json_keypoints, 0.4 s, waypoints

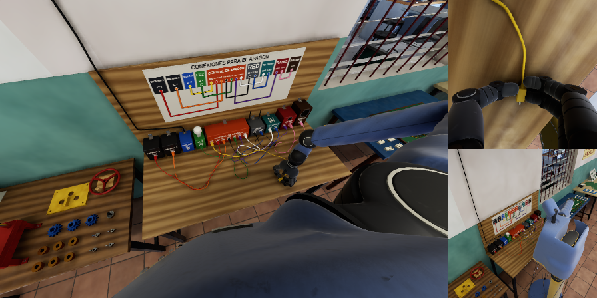R 372 -507 1, -1 3 -100, -95 -33 0, 8, tips 0 -18 158, 15 10 159, -15 15 160. Base. Head -20 54. Camera 121 -34 879, 55 -20 -81, -34 -94 0
{"arm": {"points": [374.0, -510.2, 121.1, 385.7, -502.3, 1.1, 359.2, -511.4, 1.2], "thumb": [0.0, -17.6, 157.5], "index": [15.2, 10.4, 158.8], "middle": [-15.2, 15.2, 159.6]}, "base": [0.0, 0.0, 0.000], "head": [-0.349, 0.944]}

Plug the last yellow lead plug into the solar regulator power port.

{"arm": {"points": [374.7, -510.3, 129.4, 382.6, -503.3, 9.5, 363.7, -509.8, 9.5], "thumb": [0.0, -7.7, 152.9], "index": [15.2, 2.7, 155.1], "middle": [-15.2, 6.8, 155.8]}, "base": [0.1, 0.0, 0.000]}
